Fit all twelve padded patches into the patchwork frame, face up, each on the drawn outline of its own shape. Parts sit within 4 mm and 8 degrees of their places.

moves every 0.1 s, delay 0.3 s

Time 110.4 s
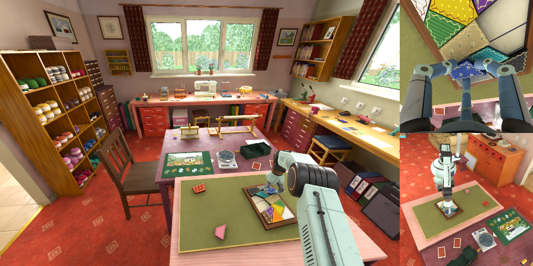C530 R609684404499600501420499560038t500473646i522513646m475514646e583584330 E494530

Ri498498499
hold
hold
Rt500501500i499499500m502499500
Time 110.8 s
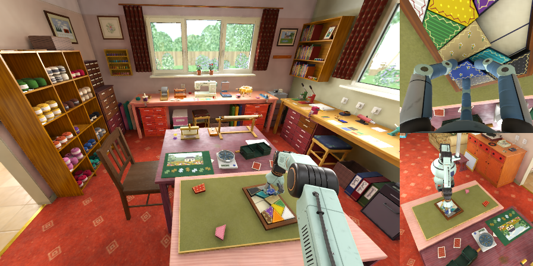C530 R609685404499600501420499560038t500473646i522513646m475514646e583585331 E494530

Rt500501500i499500500m499500500
Rt500498500i502501500m498501500
Rt500496500i503502500m496502500
Rt500492500i508505500m493504500
Rm495502500
hold
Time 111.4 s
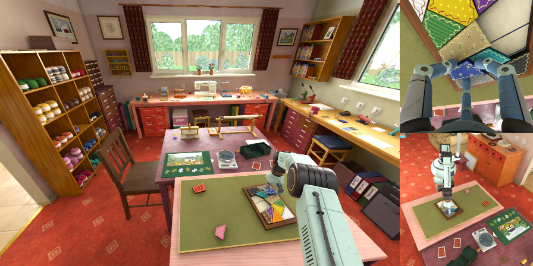C530 R609685404499600501420499560040t500472646i523513646m474515646e583585331 E494530

hold
R497496498i501501500
R492489495502499500500
R482486489504497499500
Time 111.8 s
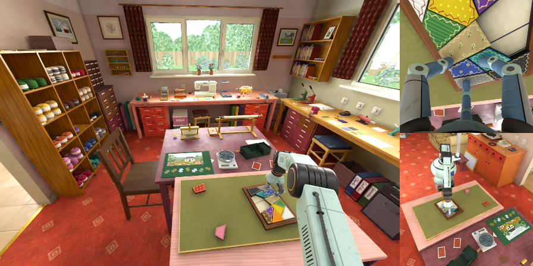C530 R609685404499600501420499560054t500465646i530517646m469518646e583585331 E494530

R469488479507495497500
R459491472509494497500
R455492469508494498500
R455496469506493498500
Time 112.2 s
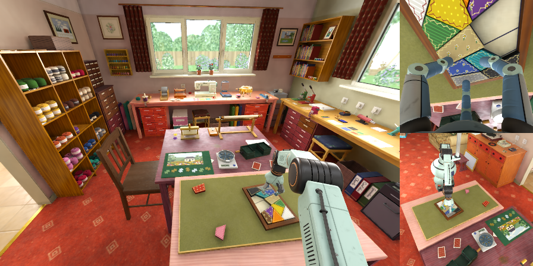C530 R605682402500600504419498558056t500464646i531518646m468518646e580576328 E494530

R455499469505493499500
R455500469503493500500
R456500470501493500500
R455501470500493501500
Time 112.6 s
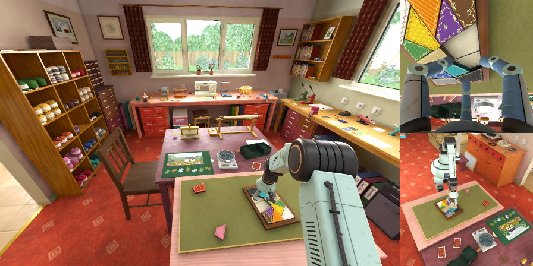C530 R586678390503599517413495550056t500464646i531518646m468518646e570556321 E494530

R455502470499493501500
R456503471498494501500
R456504471497494501500
R456505472495493501500
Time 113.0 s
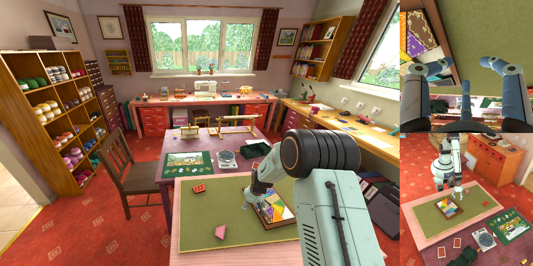C530 R569679378502598521409493541056t500464646i531518646m468518646e560546315 E494530

R456506472493493500500
R457508472491493500500
R458511473490493499500
R465515479491495499500
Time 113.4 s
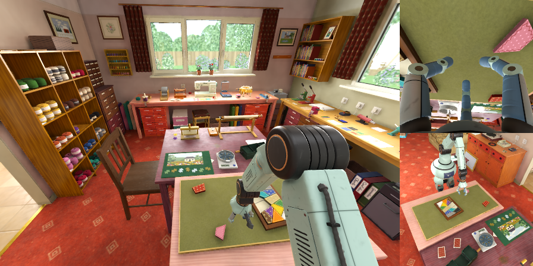C530 R549680365499598518406494532056t500464646i531518646m468518646e549543312 E494530

R477517487494497499500
R489515493496498500500
R497509497
R500504500
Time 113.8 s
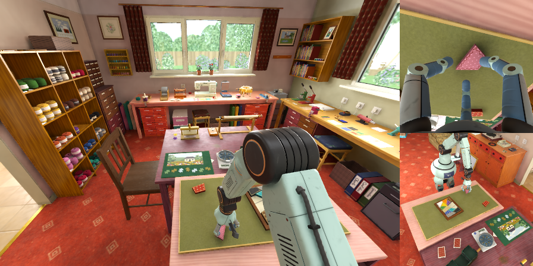C530 R529685352500600503402499522056t500464646i531518646m468518646e538545313 E494530

hold
hold
hold
Rt500505500i496497500m509496500
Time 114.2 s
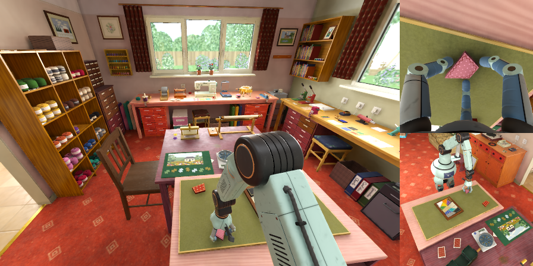C530 R526690350500600500402500520056t500464646i531518646m468518646e536549315 E494530

hold
Rt500505500i496498500m504498500
Rt500505500i496498500m503498500
Rt500499500i496498500m500499500
Rt500501500i499499500m501499500
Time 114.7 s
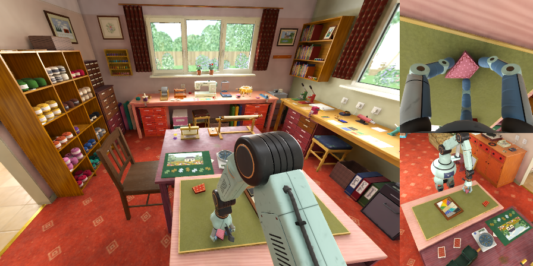C530 R526690350500600500402500520050t500467646i529517646m472516647e536549315 E494530

Rt500504499i496498499m505497499
Ri497498499
R502496501501501500500i496497499
R505488503502502500500m505497498
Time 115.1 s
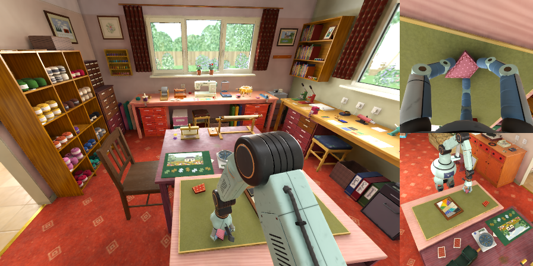C530 R526690350500600500402500520045t500468647i526515647m475514647e536549315 E494530

R512483508504505501500
R522483516507509502500m504497498
R530486522509512502500
R534488526509514502500
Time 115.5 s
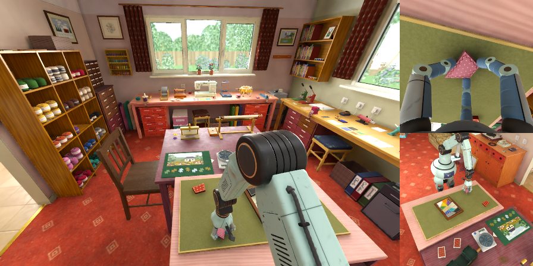C530 R527687351500600501402500522043t500470647i526515647m476514647e537547314 E494530

R537490528508515502500
R538491529506515501500
R539492530504516501500
R539494531502516501500
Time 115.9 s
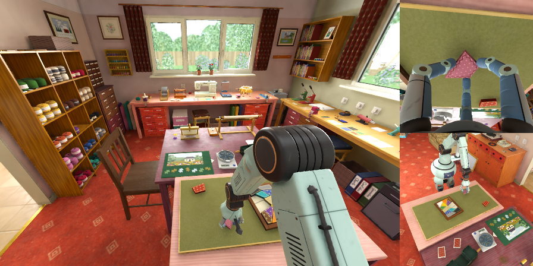C530 R539681360498599514408493538043t500470647i526515647m476514646e545543311 E494530

R540496531500516501500
R540497531498516501500
R539498531496516501500
R539500531494516501500
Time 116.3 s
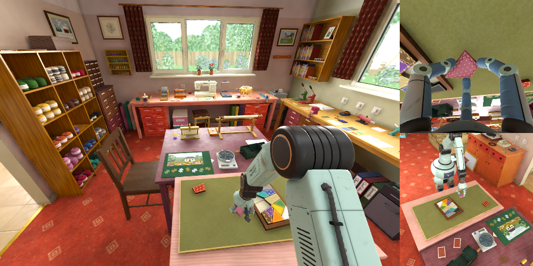C530 R556677373500598520419488558043t500470647i526515647m476514646e555544313 E494530

R536503529492514502500
R532505527491513502500
R525509521492510502500
R517513513494507501500
